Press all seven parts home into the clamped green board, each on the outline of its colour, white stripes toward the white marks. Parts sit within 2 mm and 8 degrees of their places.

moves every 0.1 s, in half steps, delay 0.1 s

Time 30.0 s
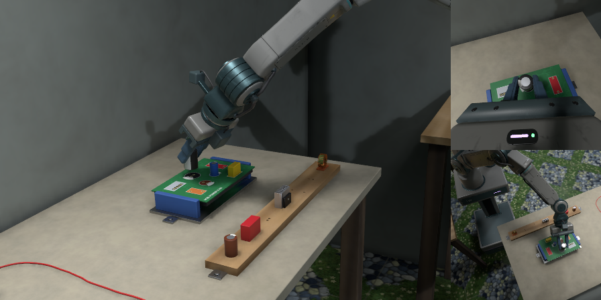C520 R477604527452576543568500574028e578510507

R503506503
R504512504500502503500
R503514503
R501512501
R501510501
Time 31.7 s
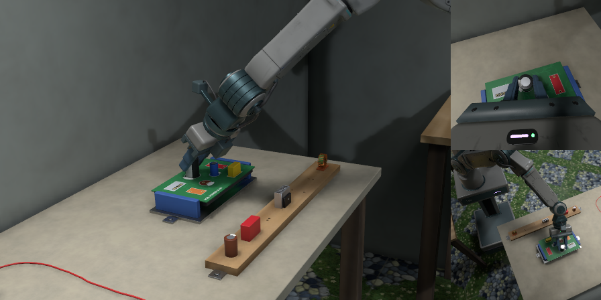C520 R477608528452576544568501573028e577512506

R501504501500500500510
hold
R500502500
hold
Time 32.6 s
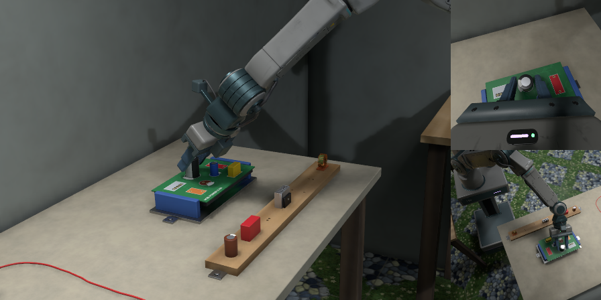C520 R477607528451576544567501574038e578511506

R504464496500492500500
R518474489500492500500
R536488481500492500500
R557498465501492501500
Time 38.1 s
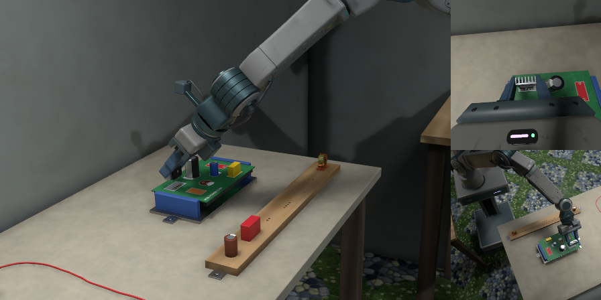C520 R468605514442574533550500587039e576514505

hold
R500500500
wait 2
R500506503500502500500
R500514503500504500500
R499516501
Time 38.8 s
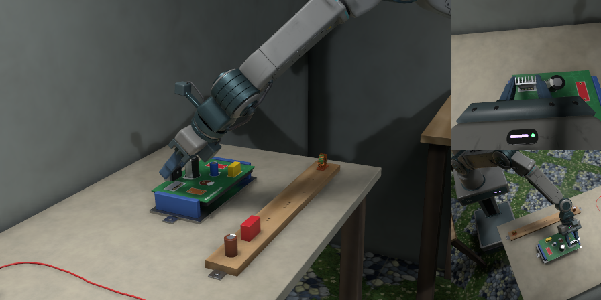C520 R468607515442574534551500586039e576515505

R500512500
R500508500
R500508500
R500510500
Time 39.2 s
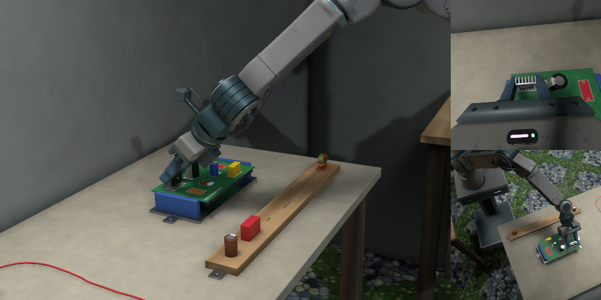C520 R468609515442574534551500586039e575517504

R501512501
R501514501
R501516501
R501512501499500499500
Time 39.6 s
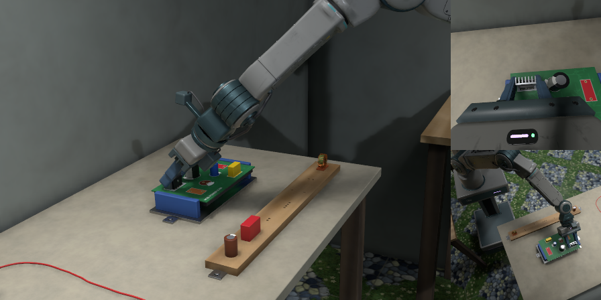C520 R468610515442574534551500586039e575518504

R501506501
hold
hold
R501504501500500500510
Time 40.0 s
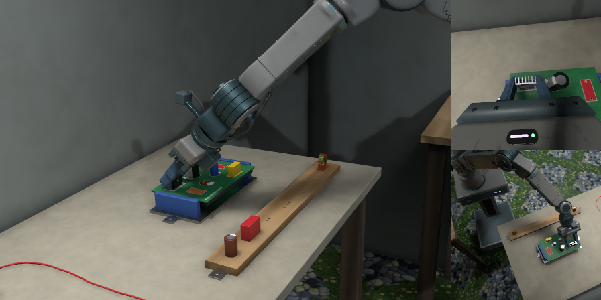C520 R468610515442574534551501586039e575517504

hold
hold
hold
hold
hold
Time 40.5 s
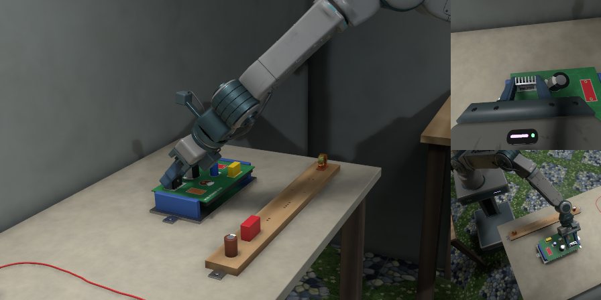C520 R468610515442574534551501586044e575517504

hold
hold
R500500500
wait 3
R500488500
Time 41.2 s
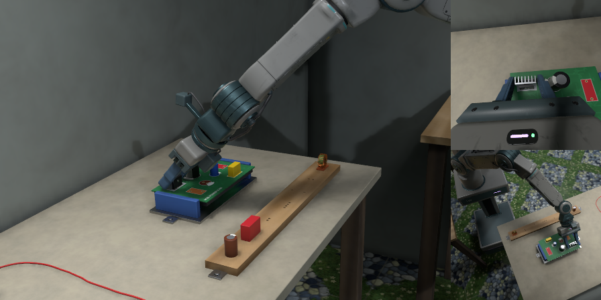C520 R468611515442574534551501586049e575518504

R500476500
R500456500500494500500
R502442494500486500500
R509448478500476500500
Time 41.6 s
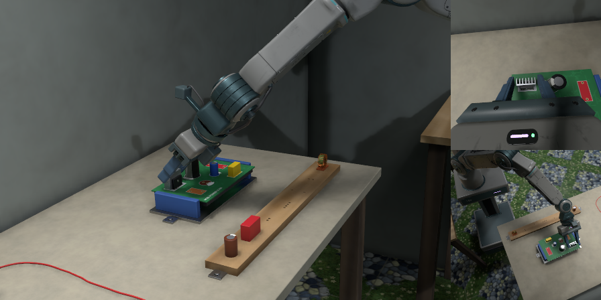C520 R468604515441574532548501587049e577511507

R516464458500468500500
R526482435501464499500e525458490
R537494416500462500500e527462476
R545500404500462500500e526466467
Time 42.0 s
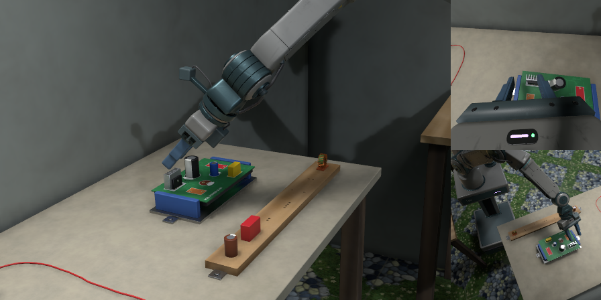C520 R472597504435574517526500597049e583502505

R547502402499462499490e525472466
R545500401499462499500
R547502402501464499500
R548508401500464500500
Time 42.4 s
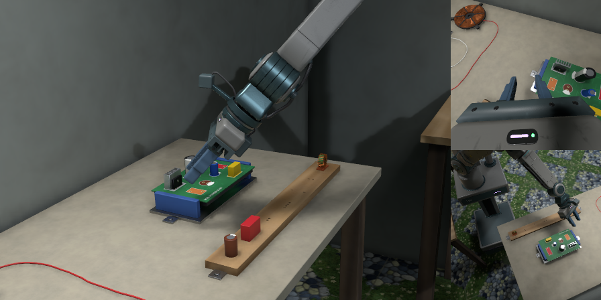C520 R482598482433574498497500600039e588496497

R547518402499464499500
R544526405500462500500
R541534421500462500500
R532534437500464500500e503522457
